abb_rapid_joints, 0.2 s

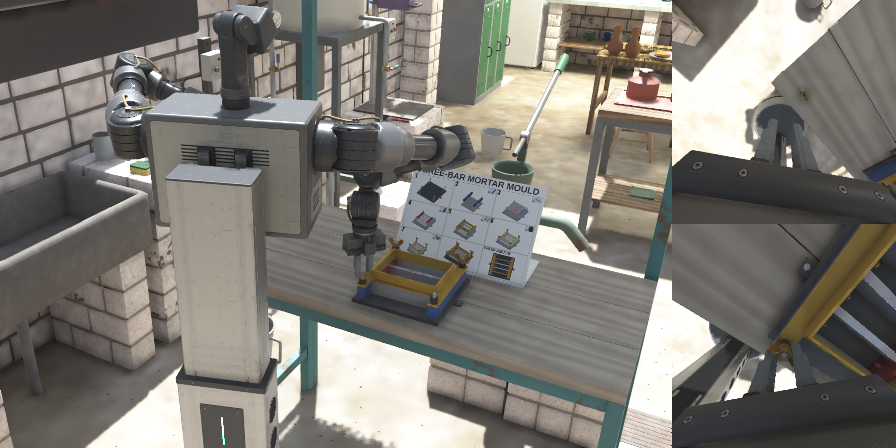R joints 76 39 -118 132 -68 -32 -31, 311 -258 949, 0 0 -100, 50 -86 0, 22. L joints 99 28 -115 129 -69 -6 26, 398 199 1074, 0 0 -100, 31 -95 0, 20. Torso joints 916. Base. Camera -1410 -478 1933, 89 15 -43, 18 -98 1
T_ROB_R: MoveAbsJ [76.2,38.6,-117.9,131.8,-68.3,-32.0,-30.6], vmax, fine, tool0;
T_ROB_R: g_MoveTo 22.1;
T_ROB_L: MoveAbsJ [99.5,28.4,-114.8,129.1,-69.1,-6.0,25.9], vmax, fine, tool0;
T_ROB_L: g_MoveTo 19.7;
Set_torso [915.9];
Set_base [0.0,0.0,0.0];

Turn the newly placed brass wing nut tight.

T_ROB_R: MoveAbsJ [76.2,38.6,-117.8,131.7,-68.2,-32.0,-29.6], vmax, fine, tool0;
T_ROB_R: g_MoveTo 36.0;
T_ROB_L: MoveAbsJ [99.5,28.4,-114.8,129.2,-69.1,-6.0,26.0], vmax, fine, tool0;
Set_base [0.2,0.0,0.0];
